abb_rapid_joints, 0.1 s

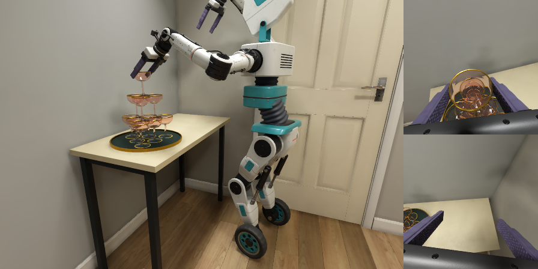R joints 145 -5 -82 51 -77 103 -123, 458 59 1384, 59 7 -80, 7 -100 -4, 128. L joints 120 108 -93 112 79 -68 15, 450 576 1103, 76 14 -64, 18 -98 0, 88. Torso joints 347. Base. Camera -525 1229 1114, 63 -73 -28, -76 -66 0
T_ROB_R: MoveAbsJ [144.9,-4.9,-82.0,51.2,-76.9,102.7,-122.5], vmax, fine, tool0;
T_ROB_R: g_MoveTo 128.0;
T_ROB_L: MoveAbsJ [119.7,107.5,-93.2,111.7,78.8,-67.9,14.6], vmax, fine, tool0;
T_ROB_L: g_MoveTo 88.2;
Set_torso [346.6];
Set_base [0.0,0.0,0.0];

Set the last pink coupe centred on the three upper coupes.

T_ROB_L: MoveAbsJ [119.7,107.7,-93.1,111.8,78.9,-67.9,14.4], vmax, fine, tool0;
T_ROB_L: g_MoveTo 112.1;
Set_base [0.1,0.0,0.0];
